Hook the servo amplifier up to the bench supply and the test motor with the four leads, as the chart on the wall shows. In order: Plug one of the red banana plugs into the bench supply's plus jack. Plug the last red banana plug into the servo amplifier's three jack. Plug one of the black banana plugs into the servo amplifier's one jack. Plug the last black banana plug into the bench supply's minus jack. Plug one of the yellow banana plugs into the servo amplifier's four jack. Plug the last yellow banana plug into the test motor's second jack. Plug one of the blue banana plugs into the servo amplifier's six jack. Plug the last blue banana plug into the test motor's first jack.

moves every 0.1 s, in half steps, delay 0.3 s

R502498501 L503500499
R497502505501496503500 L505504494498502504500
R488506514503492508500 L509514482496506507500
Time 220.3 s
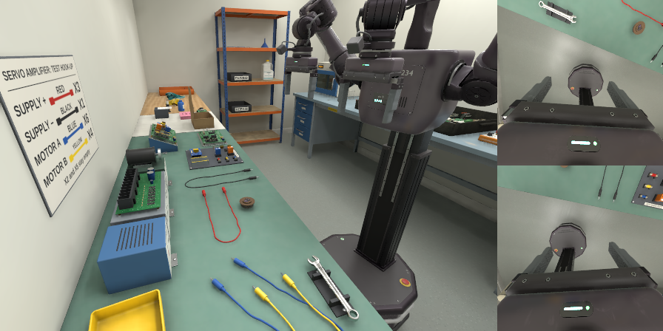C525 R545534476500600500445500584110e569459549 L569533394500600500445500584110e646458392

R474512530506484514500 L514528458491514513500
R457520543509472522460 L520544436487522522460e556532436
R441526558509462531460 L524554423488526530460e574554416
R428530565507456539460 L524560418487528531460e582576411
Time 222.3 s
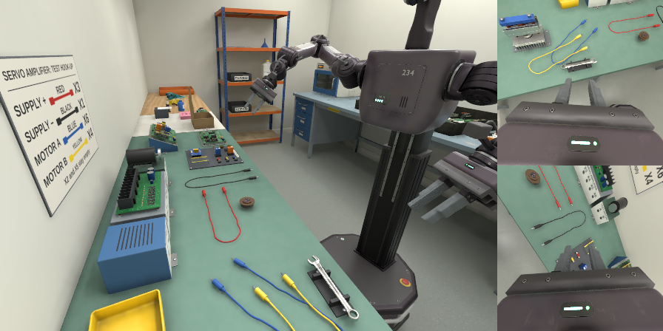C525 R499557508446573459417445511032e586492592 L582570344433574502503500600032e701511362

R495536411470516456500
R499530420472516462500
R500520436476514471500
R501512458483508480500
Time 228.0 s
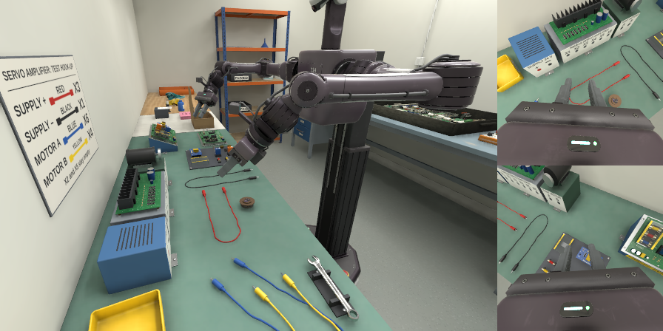C525 R435570548459574447421500561032e526517628 L481570396436575520531500595032e602513378

hold
hold
hold
hold
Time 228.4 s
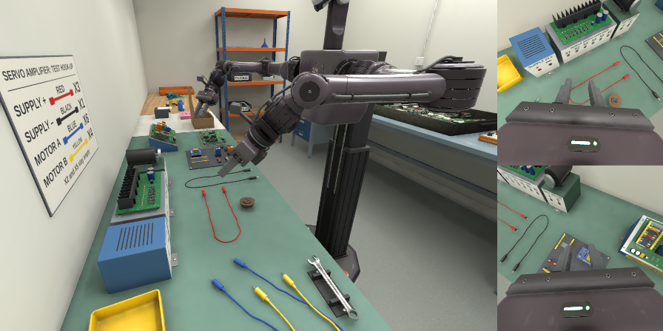C525 R436569546459574447421499561032e526517627 L483570394436574521531500595032e602512378

hold
hold
hold
L500508514498506498500
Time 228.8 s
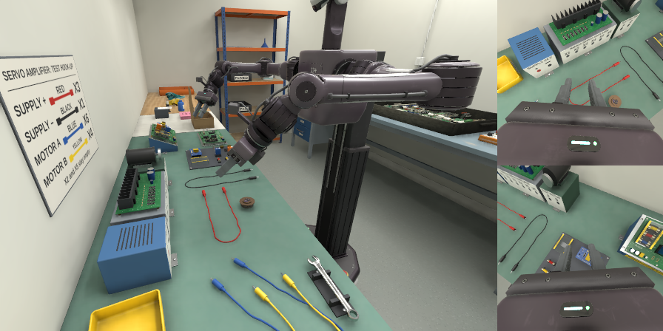C525 R436570547459574447421500561032e526517627 L482570395436574521531500595032e602512378

L499518532499514496500
L496534558497524493500
L493546578495534491500
L493554588494538489500
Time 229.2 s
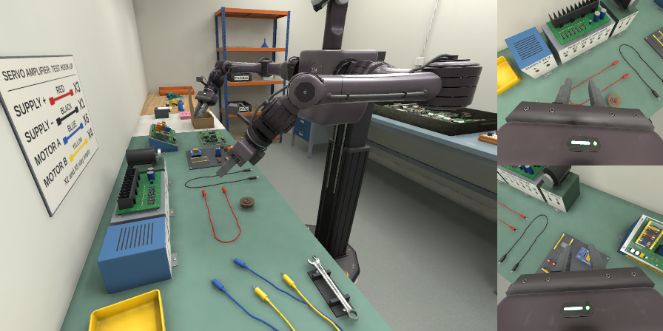C525 R436569547459574447421500561032e526517627 L482572398439575523536500593032e600511378

L492556592492540488500
L492556592492542488500
L494558592490542490500
L494556592490542490500
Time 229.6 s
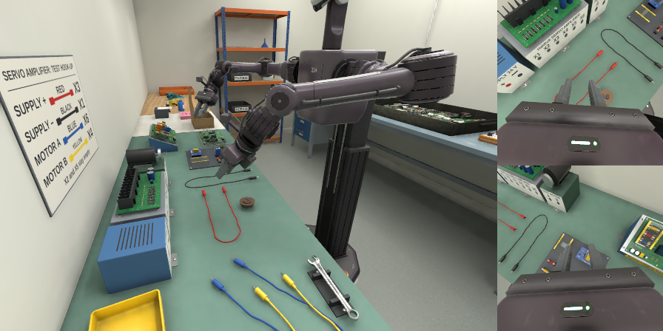C525 R436570547459574447421500561032e526517627 L480584417453581535560500580032e584508378

L493556590489542492500
L493556588489540494500
L493556586489540494500
L493554576489536494500
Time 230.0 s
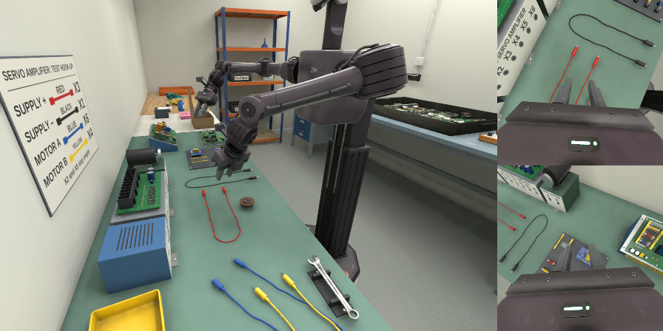C525 R436570547459574447421500561032e526517627 L478597437473587540583500556032e562506384

L495552562490530496500e423508558
L500540538494518499500e450506542
L501524516498508502500e476512522
L504510503e490512510
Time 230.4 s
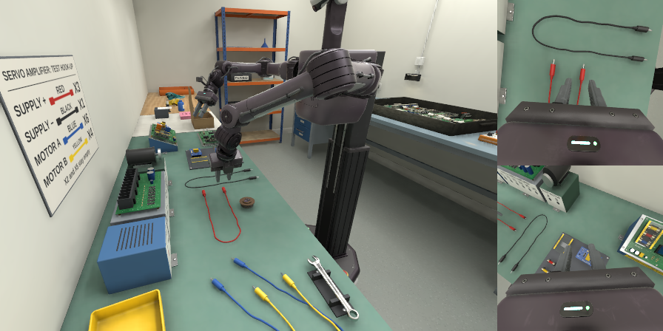C525 R435570547459574447421500561032e526517627 L476610455488592539595499530032e543508396

L502500498500500500500e495506503
hold
hold
hold
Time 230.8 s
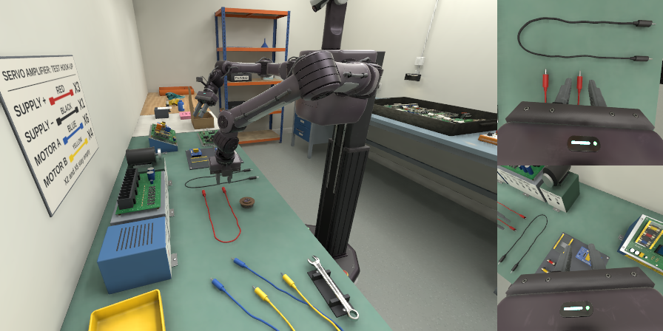C525 R436569547459574447421500561032e526517627 L476613457490592538596500527032e540510399

hold
hold
L503498496
hold
hold
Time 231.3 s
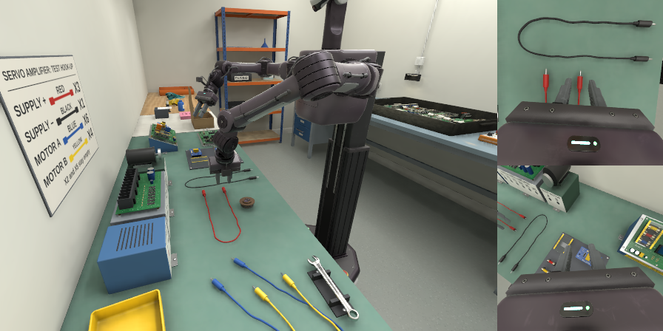C525 R436570547459574447421500561032e526517627 L475613457490592538596500527032e540510399

hold
L504508499
L504520499500498500500
L504528499
L504532499
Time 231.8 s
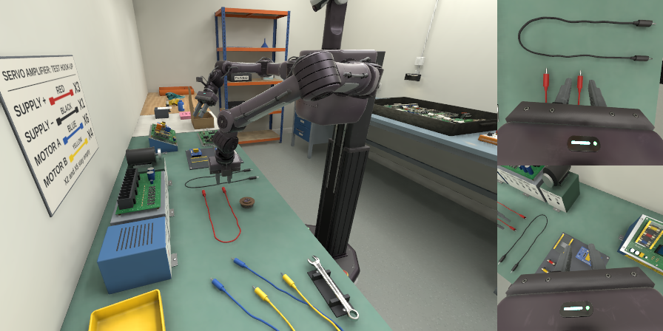C525 R436570547459574447421500561032e526517627 L475613457490592538596500527032e540510399

L502526498500498502500
L502514498
L502504498
hold
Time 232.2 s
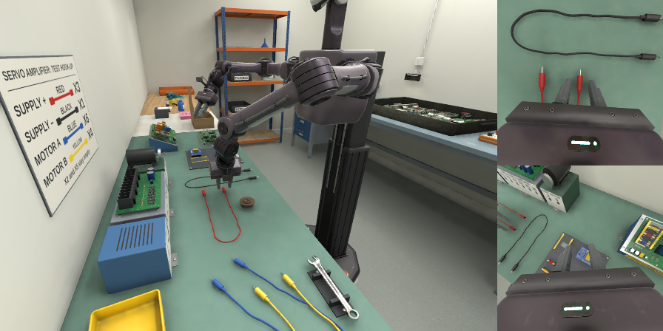C525 R436570547459574447421500561032e526517627 L476620457489592537596500528032e539514399

hold
hold
L502500498
L502506500
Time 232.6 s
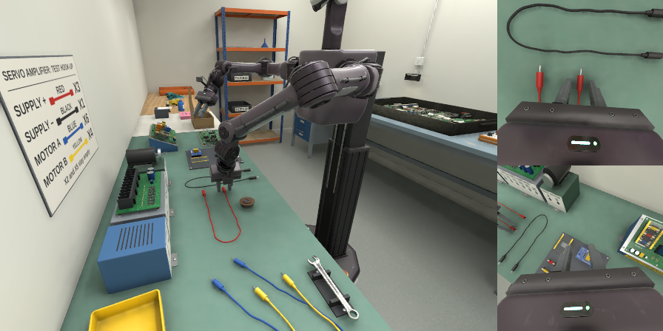C525 R436570547459574447421500561032e526517627 L476621456488592537596500529032e539515399

L502510500
L502510500
L502508498
L502498498
hold
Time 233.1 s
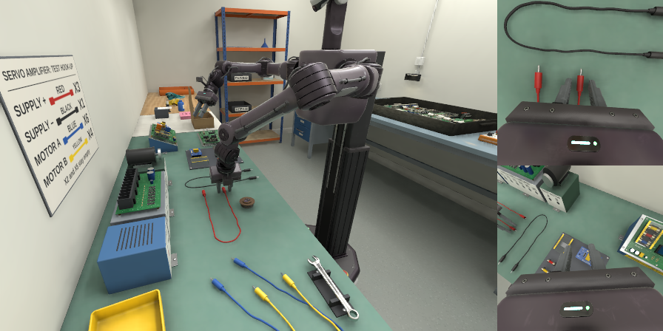C525 R436570547459574447421500561032e526517627 L476623457489592537596500529032e539516400

hold
hold
hold
hold
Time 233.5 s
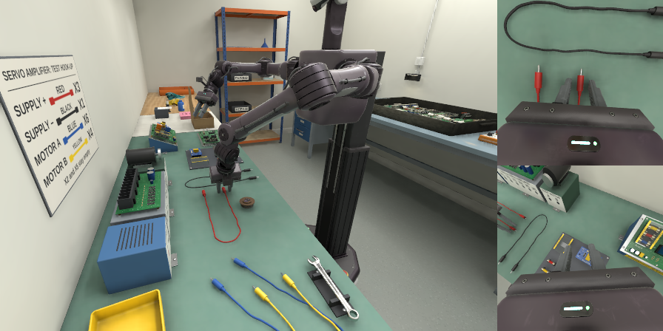C525 R435570547459574447421500561032e526517627 L476623456489592537596500529032e539516399

L502498500500500500468
hold
hold
L502500498
hold
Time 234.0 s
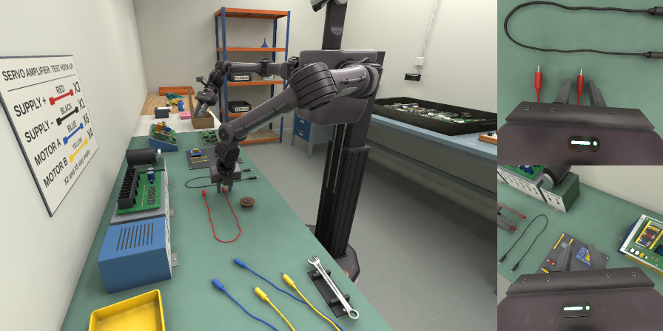C525 R436570547459574447421500561032e526517627 L476623457489592537596500529032e539516400

hold
hold
hold
hold
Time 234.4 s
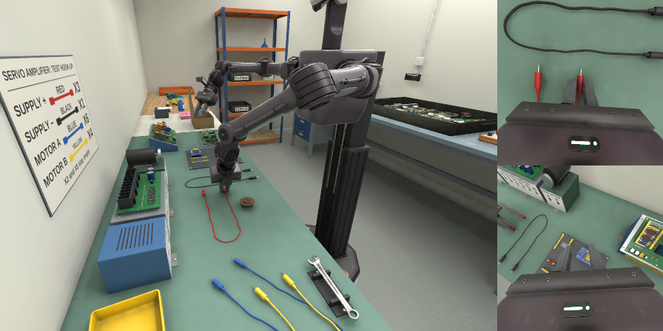C525 R436570547459574447421500561032e526517627 L476623457489592537596500529011e539516400

hold
L502484498
L501468494500498500500
L501448482500492500500
L499436461500480500500
L494446430500464500500
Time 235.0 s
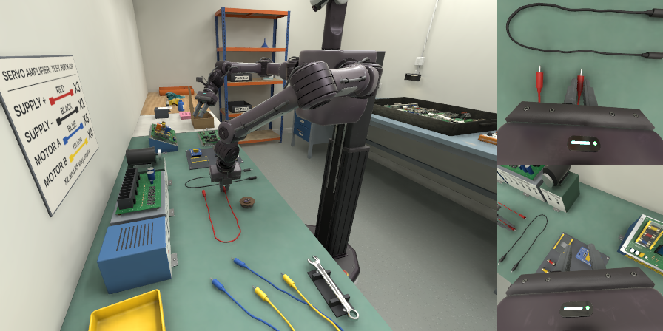C525 R435570547459574447421500561032e526517627 L475619456488592537596500529011e540514399

L490468403500450500500e549490464
L489482387502442500500e553496464
L488490378502438500500e550504468
L489494376500438500500
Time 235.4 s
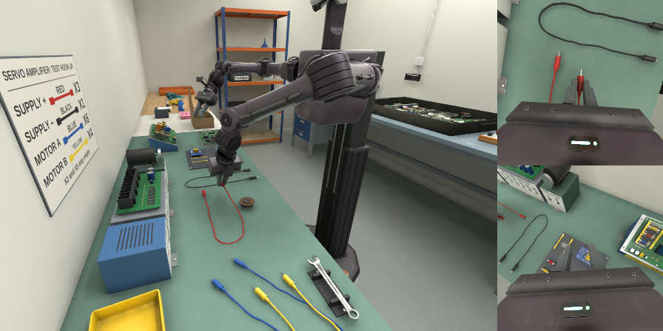C525 R436569547459574447421500561032e526517627 L474609442479592533585500553011e550510391

L489492376498438500500
L489494376500436500500
L489492374500436500500e520506491
L491492375498436500500e511502496
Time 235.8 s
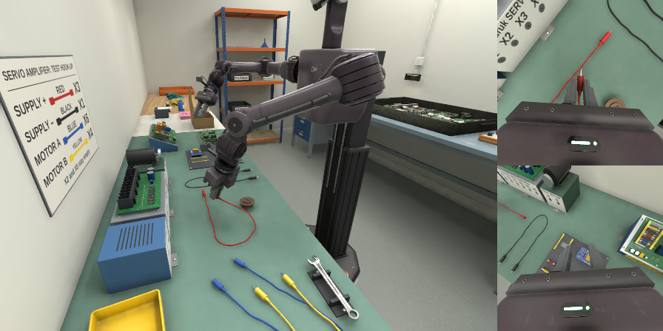C525 R436570547459574447421500561032e526517627 L471607414466592520550500586011e561511384

L491492377498438500500e500502500
L490494381500440500500
L488500390500444500500
L480514415498460500500
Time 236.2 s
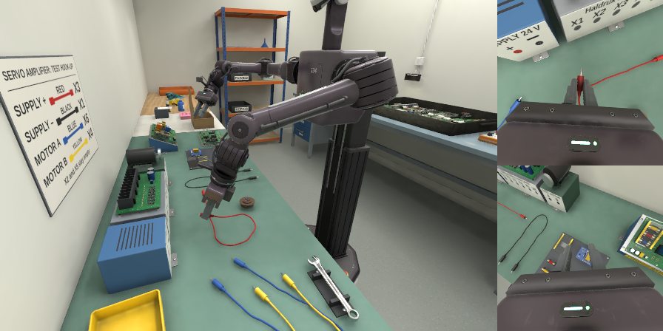C525 R436569547459574447421500561032e526517627 L468605386461592501503500600011e565512383

L473526443498476502500
L474526471500488502500
L482520489
L492508499
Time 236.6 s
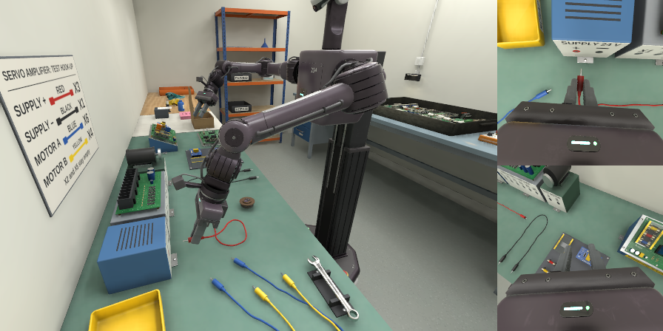C525 R436570547459574447421500561032e526517627 L463609367463592489471500596011e558516385

L500502502
hold
hold
hold
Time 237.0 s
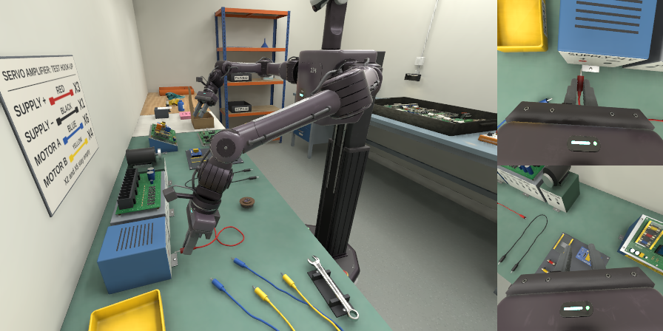C525 R436570547459574447421500561032e526517627 L460612365463592488470500595011e555518387

hold
hold
L504498503
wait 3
L492496497498500500500
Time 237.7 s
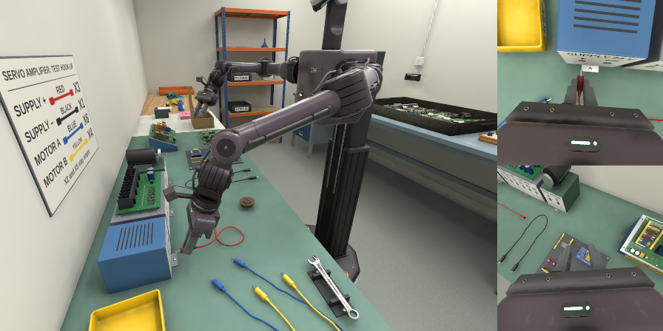C525 R436570547459574447421500561032e526517627 L460612365463592488470500595011e555518387

L483494495498498500500
L483496495
L487498496
L489500496
L485498495
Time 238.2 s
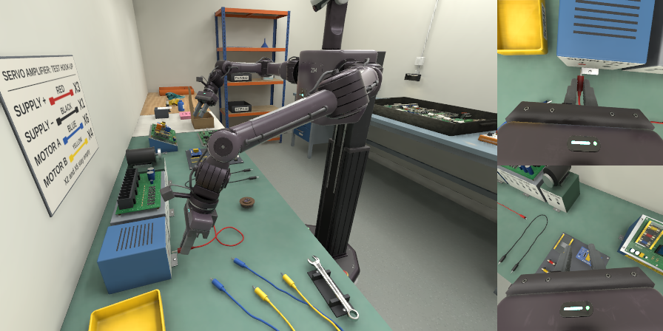C525 R436570547459574447421500561032e526517627 L458611365463592488469500595011e551519389

L483498495
L481498493
L479498492
L481496493
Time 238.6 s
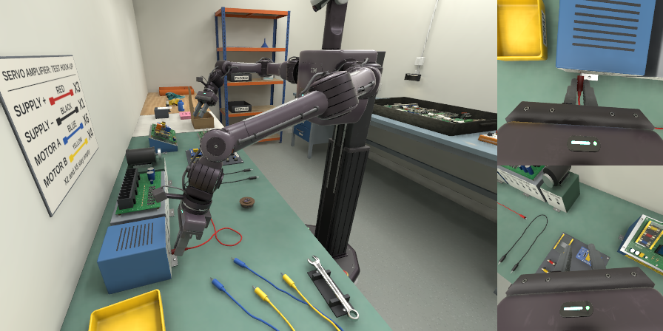C525 R436569547459574447421500561032e526517627 L455611364464592488469500595011e547520392

L481496493
L483496493
L489496496
L494496497
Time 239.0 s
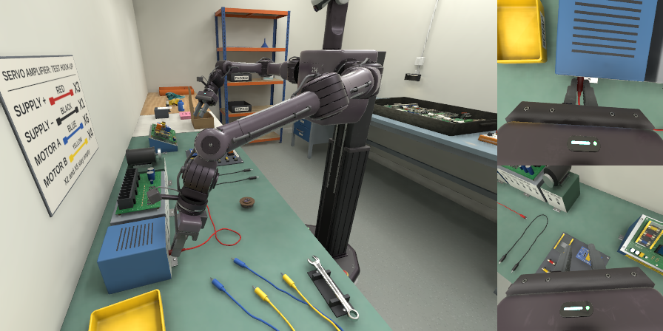C525 R436569547459574447421500561032e526517627 L454611363465593488469500595011e544521395

L496496499
hold
hold
L500496500
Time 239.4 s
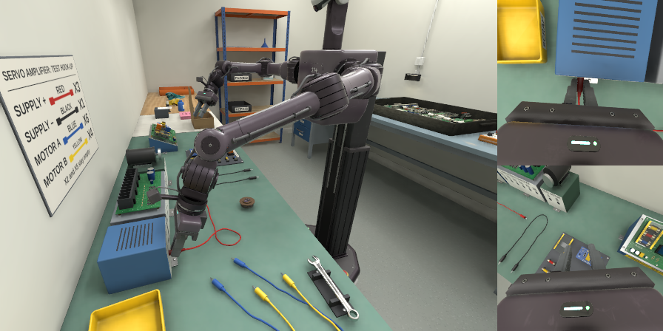C525 R436570547459574447421500561032e526517627 L453612363465593488469501595011e545521394

L504496503e503492496
L506496503
hold
hold
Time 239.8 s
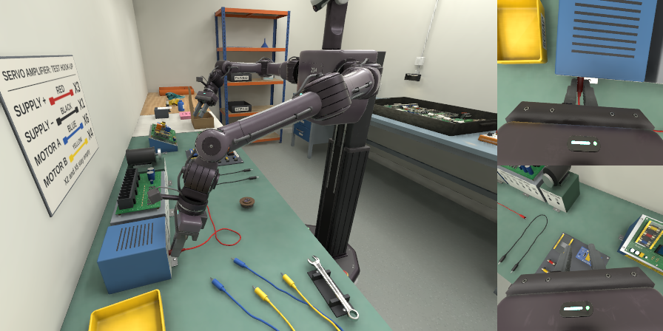C525 R435570547459574447421500561032e526517627 L453612363464592487469501595011e547520393

hold
L504496503
hold
hold
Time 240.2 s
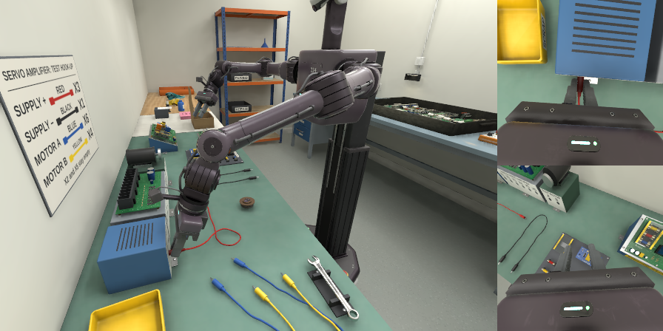C525 R436570547459574447421500561032e526517627 L453612363463592487469501595011e547519392

hold
L506496501500500500517
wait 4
L504498501
hold
L506490503
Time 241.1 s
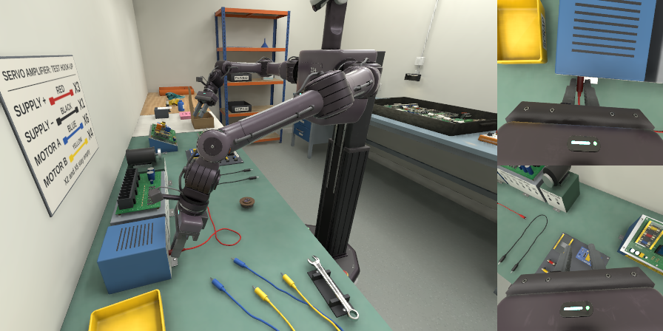C525 R436569547459574447421500561032e526517627 L454611363463592487469501595028e547519392

L513478506500502500500
L516470523500510500500
L517468545500522500504
L510480573500536500500
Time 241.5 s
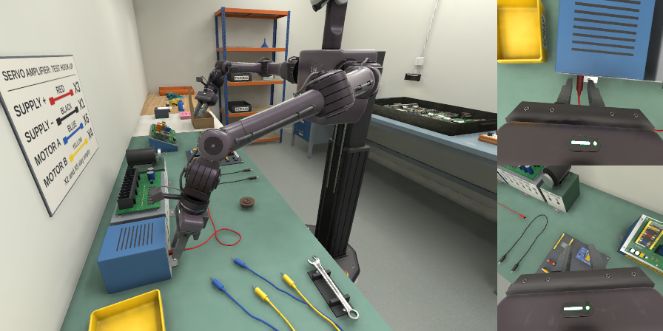C525 R435570547459574447421500561032e526517627 L454610364463592487469501595028e549517391

L502494594500548500500
L499502603502556500500e495490503
L498504607502558500500e484490511
L500506608500556500500e480496513
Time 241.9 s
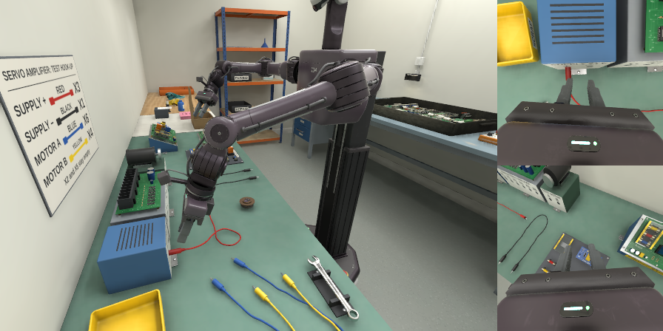C525 R436569547459574447421500561032e526517627 L457605376461592495490501599032e554514388

L502504608500556500500e475496516
L504504608502556500500e468492523
L504506606500556500500e463498528
L502506606500558500500e458498531
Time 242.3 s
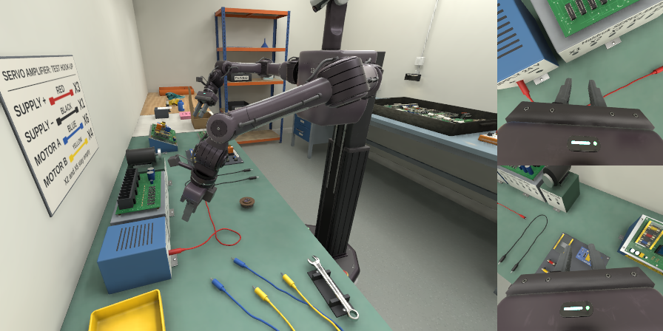C525 R435569547459574447421500561032e526517627 L456606400463592512533501594032e551511390

L504504604500558500500e455498537
L504504604500556500500e452496545
L505506602500554498500e449500550
L505508592502550500500e452502553
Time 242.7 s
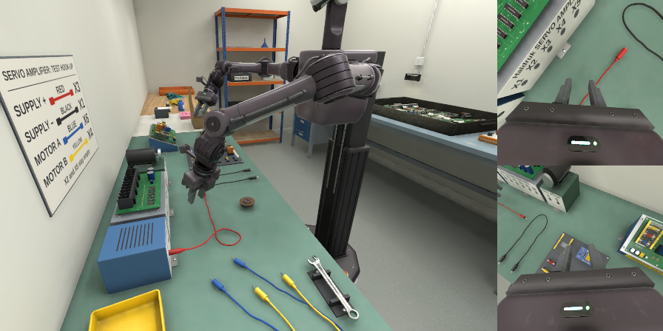C525 R435569547459574447421500561032e526517627 L456608424472592527571500570032e543510396

L505514578502544500500
L504516549500528500500
L504514525500514500500
L505510507
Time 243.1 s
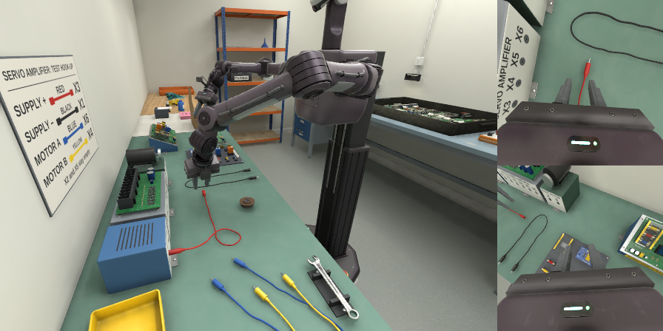C525 R435570547459574447421500561032e526518627 L457610446486592536593500537032e533510407

L504504501
hold
hold
L502512498
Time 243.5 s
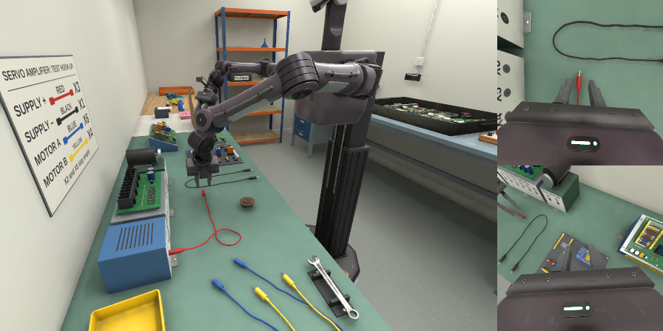C525 R436570547459574447421500561032e526518627 L457613451490592538596500527032e531511409

L501528496500498500500
L501538496
L503540496500498502500
L503528496
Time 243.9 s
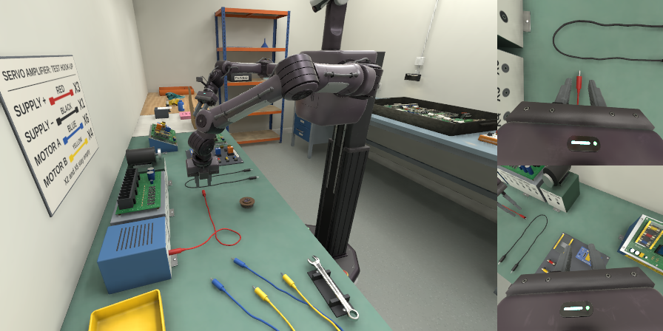C525 R436570547459574447421500561032e526518627 L457615451490592538596500527032e531513410

L502514498e495522505
L502504500e497520504
Le497512504
hold
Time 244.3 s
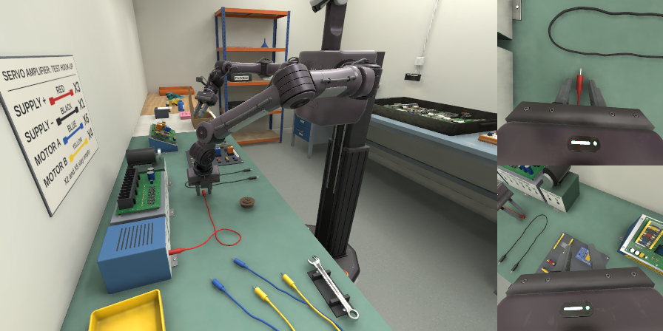C525 R435570547459574447421500561032e526517627 L456622450489592537596500528032e530518411

L504500499500500500468
hold
hold
hold
hold
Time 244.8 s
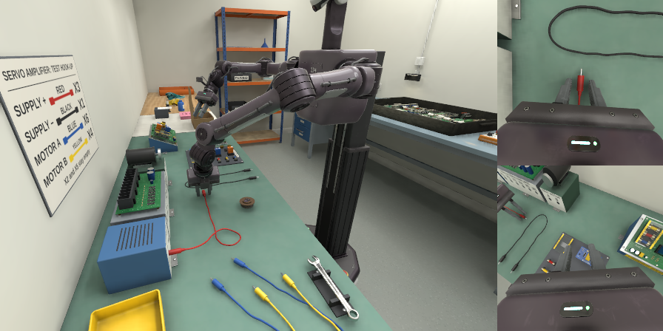C525 R436570547459574447421500561032e526517627 L456623451489592537596500528032e530519410

hold
hold
hold
hold
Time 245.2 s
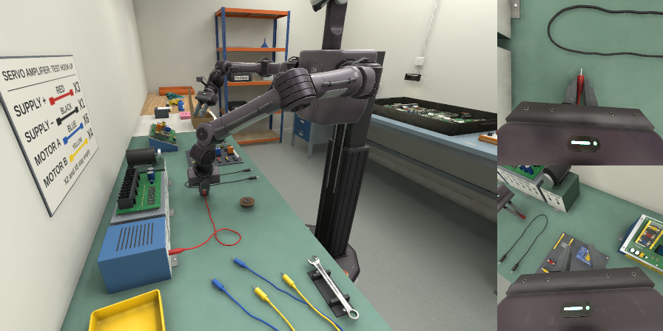C525 R436570547459574447421500561032e526517627 L457623451489592537596500528011e530519410

hold
L500486498
L500470498500496500500
L499448492500486500500
L497436481500474500500
L495444473502458500500
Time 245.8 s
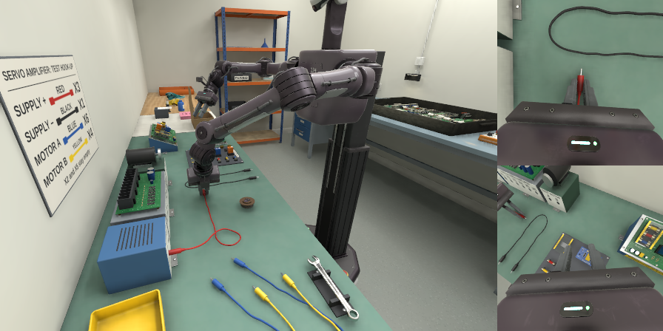C525 R435570547459574447421500561032e526517627 L456620450489592537596500530011e531518409

L492462466502446500500e525488470
L491480460500440500500
L489488460500440500500
L491494460500440500500
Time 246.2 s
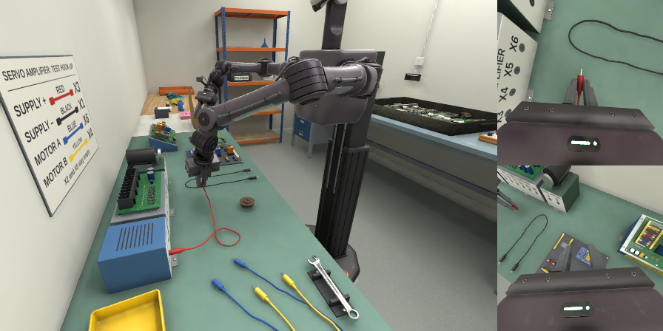C525 R436570547459574447421500561032e526517627 L455609445478592532582500557011e537513402

L493492458500438500500
L493492456500438500500
L493492456500440500500e500502500
L493492458500440500500
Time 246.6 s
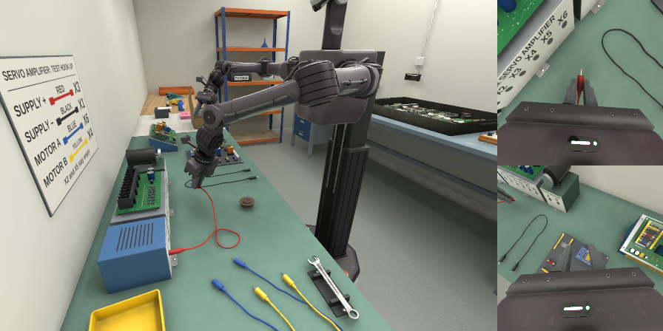C525 R435570547459574447421500561032e526517627 L452607436466592518547500588011e541515397

L493492458500438500500
L495498459500442500500
L492502462500448500500
L481514466500460502500
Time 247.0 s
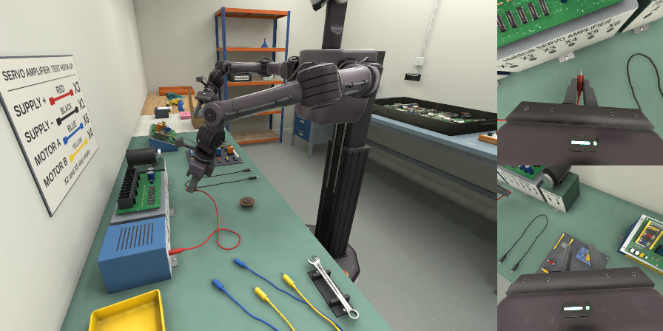C525 R436570547459574447421500561032e526517627 L450605426461592500501500600011e541516397

L474524475500476502500
L476526484500490500500
L483520491e480510523
L494510497e487504514
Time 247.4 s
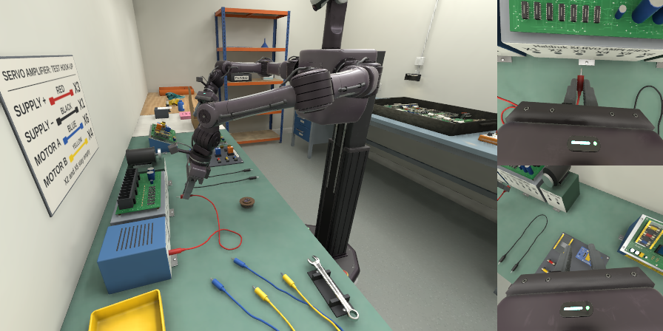C525 R436570547459574447421500561032e526517627 L446609419463592489471500596011e537519401

L500498498e490500510
hold
hold
hold
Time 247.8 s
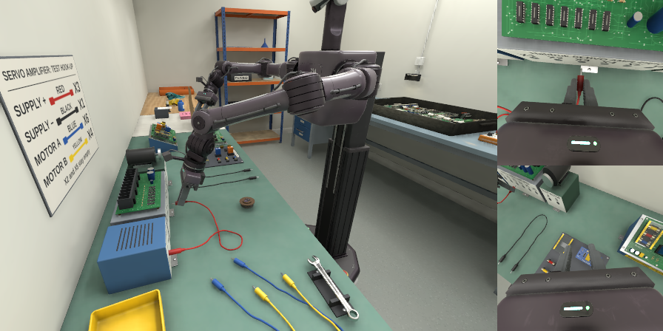C525 R435569547459574447421500561032e526517627 L443611418463592488470500595011e535520404

hold
L496498497500498500500
L489498494
L489498494
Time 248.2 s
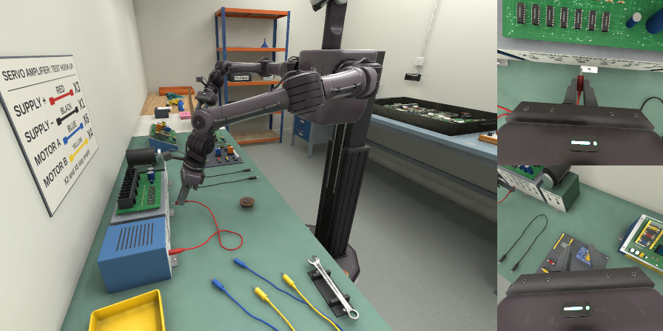C525 R436570547459574447421500561032e526517627 L443611418463592488470500595011e535520404

L489498494
L487498494
L487498494
L481498493
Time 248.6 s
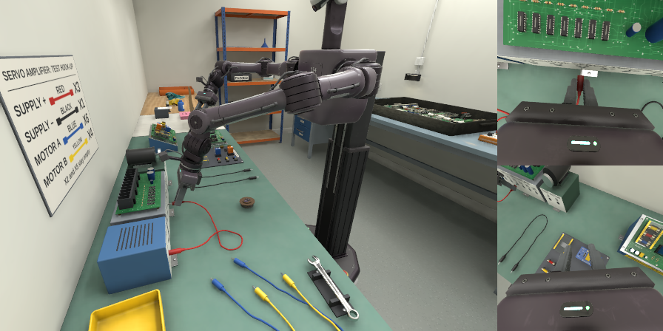C525 R436570547459574447421500561032e526517627 L440611417463592488469500595011e533521406

L479498490
L477498490
L475498490
L479498490499498506500
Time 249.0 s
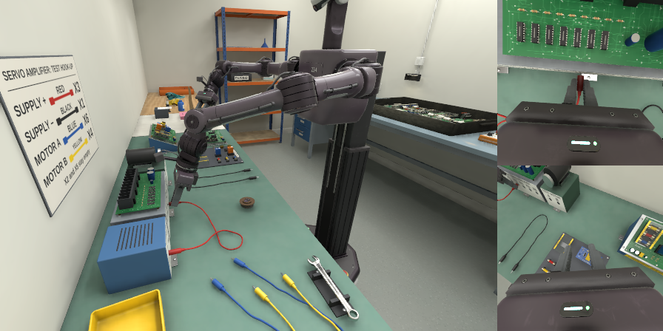C525 R436569547459574447421500561032e526517627 L438611416465593488469500595011e531521410

L483498491
L489498494
L495498495
hold
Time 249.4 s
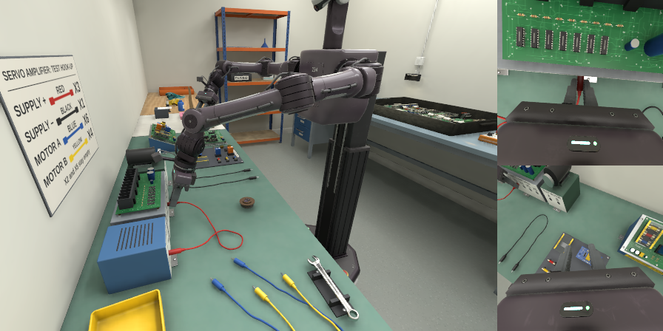C525 R436569547459574447421500561032e525517627 L437611416465593488469500595011e530522411

L494498497
hold
hold
L500498498
